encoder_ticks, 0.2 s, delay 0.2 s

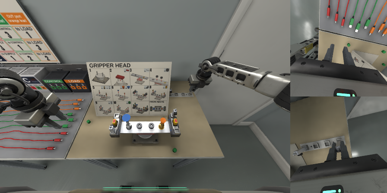R joints 73 42 -87 64 -102 68 23, 577 -315 907, 17 0 -98, 3 -100 0, 13. L joints 87 90 -97 130 -96 82 131, 301 350 992, 0 0 -100, 100 1 0, 29. Torso joints 490. Base. Head 0 49. Camera 118 0 1360, 66 0 -75, 0 -100 0
2884,2526,1058,2782,891,2824,2306,13,3041,3071,944,3526,951,2985,3537,29,490,0,0,2048,2048,2603

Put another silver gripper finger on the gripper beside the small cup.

2940,2614,1076,2968,927,2897,2144,0,3040,3071,944,3525,951,2985,3537,29,490,0,0,2048,2048,2602
